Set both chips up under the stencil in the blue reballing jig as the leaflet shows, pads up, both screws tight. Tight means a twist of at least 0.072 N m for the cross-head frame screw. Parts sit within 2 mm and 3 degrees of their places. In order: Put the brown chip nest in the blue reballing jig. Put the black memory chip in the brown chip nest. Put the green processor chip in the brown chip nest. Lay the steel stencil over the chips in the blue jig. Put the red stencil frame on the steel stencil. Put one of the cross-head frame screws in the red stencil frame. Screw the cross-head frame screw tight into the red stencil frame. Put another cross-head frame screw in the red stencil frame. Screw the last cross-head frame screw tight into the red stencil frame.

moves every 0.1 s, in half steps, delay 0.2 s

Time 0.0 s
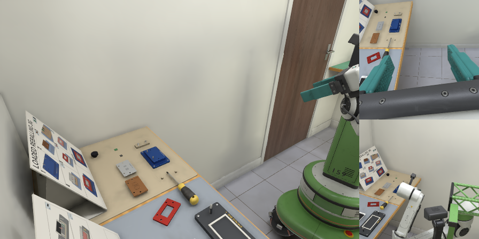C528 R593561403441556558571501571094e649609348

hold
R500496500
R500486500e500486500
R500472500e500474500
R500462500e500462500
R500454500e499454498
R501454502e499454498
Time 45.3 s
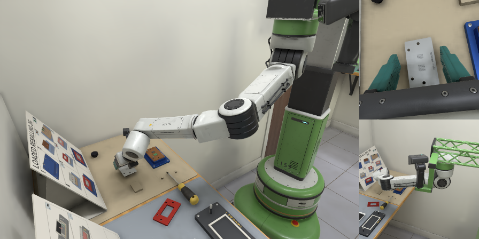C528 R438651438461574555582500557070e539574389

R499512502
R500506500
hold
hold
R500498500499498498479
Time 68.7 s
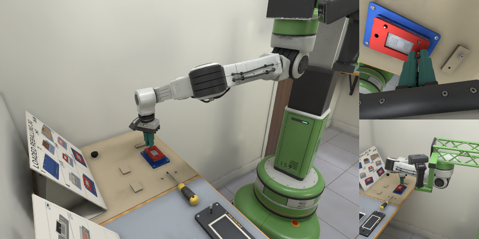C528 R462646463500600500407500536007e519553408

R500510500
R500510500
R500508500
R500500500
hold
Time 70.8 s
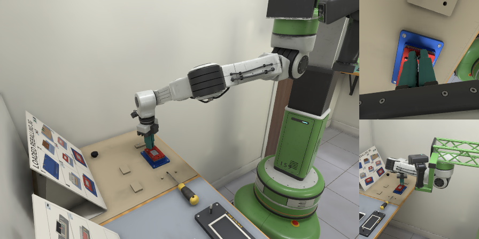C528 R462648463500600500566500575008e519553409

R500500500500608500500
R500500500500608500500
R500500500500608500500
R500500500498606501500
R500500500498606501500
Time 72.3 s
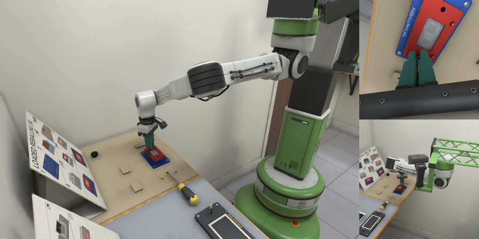C528 R462648463501600500444500417007e518552410

R500500500501524502500
hold
hold
hold
hold
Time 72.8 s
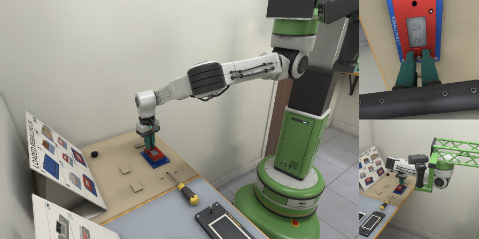C528 R462649463500600500423500437013e518552410

hold
R500496500
R500494500500492500500
R500496500500454500500
R500498500500412500500
R501500502500392500500
R501500502500390500500
R500500500500390500500e499498502
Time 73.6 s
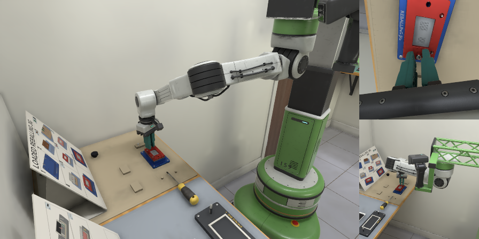C528 R462648463500600500457500410013e518552409

R500498500500388500500
R500498500500388500500
R500500500500388500500
R500500500500388500500
R500500500502390499500
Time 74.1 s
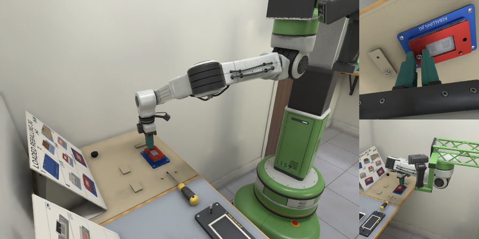C528 R462648463500600500556500417013e518552410

R500500500500390500500
R500498500500388500500
R501498502500388500500
R500500500500388500500
R500500500500390500500e500496500
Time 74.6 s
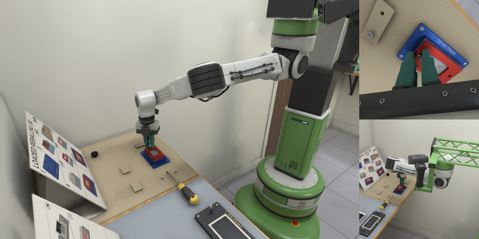C528 R462648463500600500600500506013e519552409

R500498500500390500500
R500498500500388500500
R500500500500388500500
R502500499500388500500
R502500499500390500500
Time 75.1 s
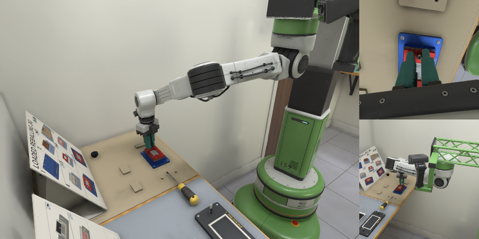C528 R462648463500600500545500589013e519552409

R500500500498390501500
R501500502498388501500
R501500502500388500500
R500498500500390500500
R500498500500390500500
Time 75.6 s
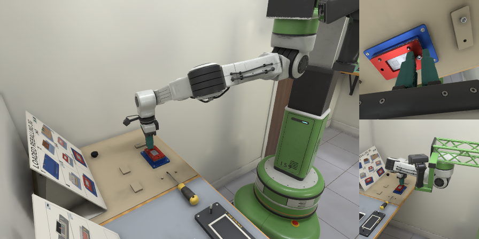C528 R462648463500600500446500584013e519553409

R500500500500396500500
R502502499500434500500
R500502500500476500500
R500502500
hold
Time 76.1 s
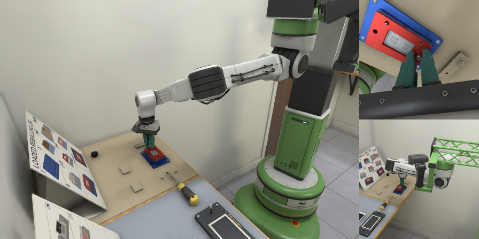C528 R462648463500600500402500520013e519554409

R500500500500500500486
hold
hold
hold
hold
hold
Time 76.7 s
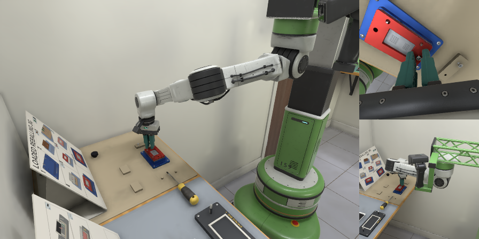C528 R462649463500600500402500519009e519555409

R500498500
hold
hold
R500498500500546500500
R500498500500592500500
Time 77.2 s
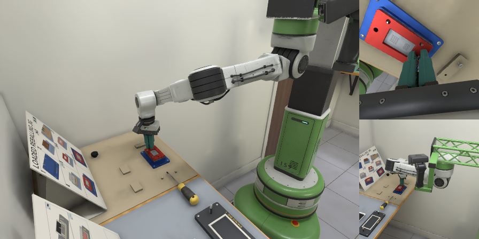C528 R462649463500600500402500519008e519555409

R500498500500610500500
R500498500500612500500
R500498500500612500500
R500498500501610502500
R500498500501610502500
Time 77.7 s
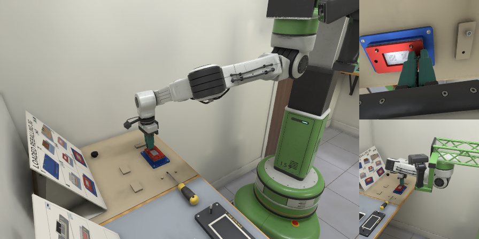C528 R462649463500600500459500591008e519554409

R500498500500612500500
R500498500500612500500
R500498500500612500500
R500498500500612500500
R500498500500610500500
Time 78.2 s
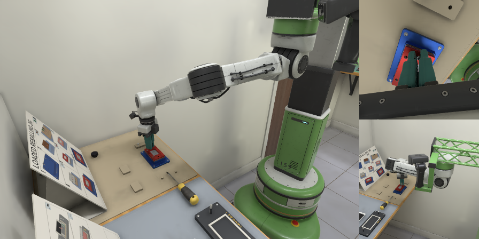C528 R462649463500600500558500581008e519553409

R500498500500610500500
R500498500500612500500
R500498500500612500500
R500498500500612500500
R500498500500612500500
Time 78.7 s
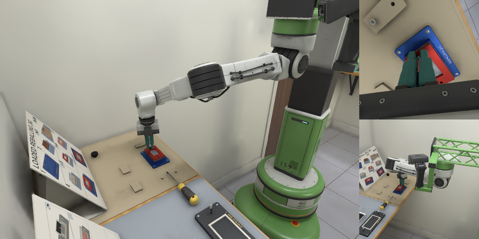C528 R462649463500600500600500491008e518553410

R500498500500610500500
R500498500501610502500
R500498500501612502500
R500498500500612500500
R500498500498612501500
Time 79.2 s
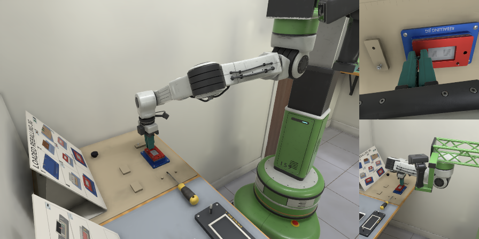C528 R462649463500600500543500410008e518552409

R500498500500612500500
R500498500500612500500
R500498500500610500500
R500498500501604502510
R500498500500566500506
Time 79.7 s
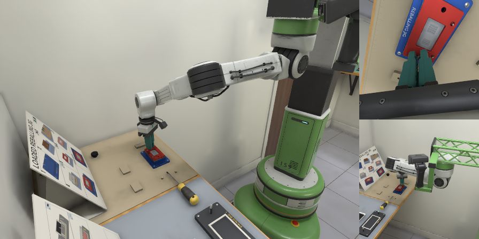C528 R462649463500600500444500417008e518552410

hold
hold
R500500500
hold
hold
